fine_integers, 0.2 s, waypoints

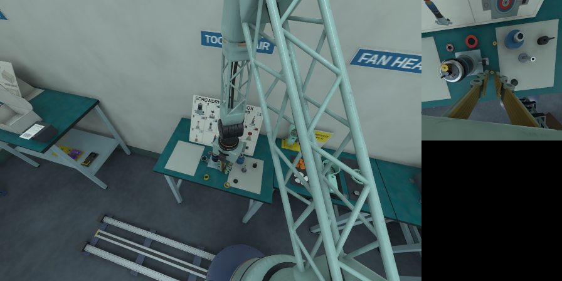R 490 285 42, 0 0 -100, -25 -97 0, 20. Camera 52 232 864, 58 18 -79, 29 -96 0
49046,28454,4237,31147,-3921,28,1993

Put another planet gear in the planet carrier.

49035,28452,3389,31151,-3914,30,1992
